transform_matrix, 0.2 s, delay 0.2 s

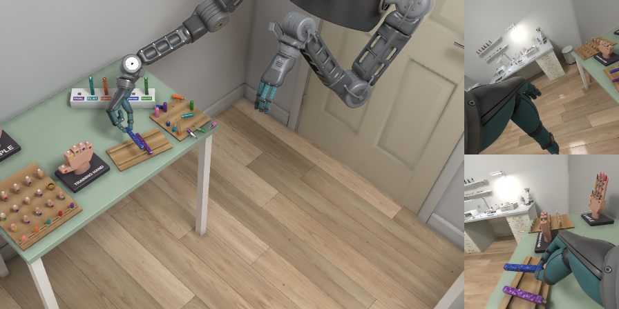R 598 -449 843, 28 63 -72, 92 -40 0, 1, tips 15 35 124, 16 56 125, 7 44 68, -10 40 60. L 459 -3 1138, 0 0 -100, -100 0 0, 96, tips 15 12 123, 21 -106 124, 4 -106 125, -13 -107 122. Base. Camera 1614 468 2301, -58 -29 -76, -51 85 7
right matrix: 0.286 0.916 0.281 0.598 0.663 -0.401 0.632 -0.449 0.692 0.005 -0.722 0.843; gripper: 0.001; thumb: 0.015 0.035 0.124; index: 0.016 0.056 0.125; middle: 0.007 0.044 0.068; ring: -0.010 0.040 0.060
left matrix: 0.000 -1.000 -0.001 0.459 -1.000 0.000 0.000 -0.003 0.000 0.001 -1.000 1.138; gripper: 0.096; thumb: 0.015 0.012 0.123; index: 0.021 -0.106 0.124; middle: 0.004 -0.106 0.125; ring: -0.013 -0.107 0.122
base: 0.000 0.000 0.000

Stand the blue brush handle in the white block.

right matrix: 0.284 0.916 0.283 0.598 0.659 -0.401 0.636 -0.449 0.696 0.006 -0.718 0.847; gripper: 0.000; thumb: 0.017 0.048 0.120; index: 0.018 0.044 0.121; middle: 0.007 0.044 0.065; ring: -0.010 0.041 0.057
left matrix: 0.000 -1.000 -0.001 0.460 -1.000 0.000 0.000 -0.003 0.000 0.001 -1.000 1.138
